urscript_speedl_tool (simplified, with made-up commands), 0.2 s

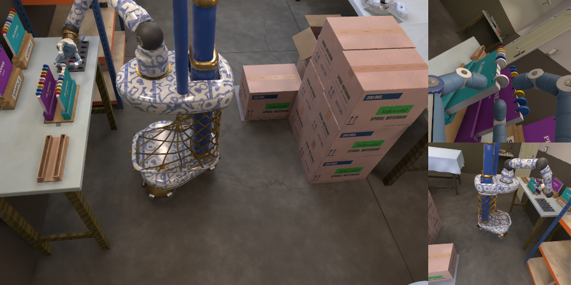R -608 1003 1145, 13 1 -99, -87 -47 -12, 36, tips 0 -26 133, 22 13 133, -22 13 132. Base. Camera 1915, 4 80 59, 100 -6 0

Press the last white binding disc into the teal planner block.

speedl(in_tool([0.007, 0.005, -0.078, 0.00, 0.00, 0.00]), a=5)
rq_move(190)
set_thumb([0.000, 0.000, 0.000])
set_index([0.000, 0.000, 0.000])
set_middle([0.000, 0.000, 0.000])
set_base([0.000, 0.000, 0.00])
